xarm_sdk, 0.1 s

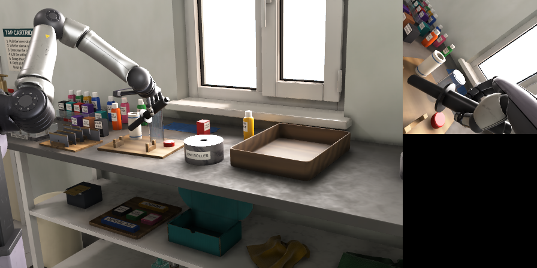R 405 -465 155, 32 -12 -94, 91 -25 34, 21, tips 13 21 104, 18 56 105, 4 53 105, -10 49 101. Base. Camera -1156 -516 509, 96 -7 -28, -8 -100 -4
arm.set_servo_cartesian([405.4, -464.6, 155.3, 160.4, 1.6, 74.3])
arm.set_gripper_position(219)
arm.move_thumb(13.0, 20.8, 104.2)
arm.move_index(17.7, 55.5, 105.1)
arm.move_middle(3.9, 52.8, 105.2)
arm.move_ring(-10.2, 48.6, 101.4)
base.move(0.0, 0.0, 0.0)

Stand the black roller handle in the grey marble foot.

arm.set_servo_cartesian([393.4, -484.0, 186.7, 161.1, 12.6, 77.4])
arm.set_gripper_position(66)
arm.move_thumb(15.5, 47.5, 95.0)
arm.move_index(17.0, 39.5, 99.7)
arm.move_middle(4.2, 43.5, 101.5)
arm.move_ring(-9.7, 46.2, 100.6)
base.move(-0.1, -0.2, 0.0)
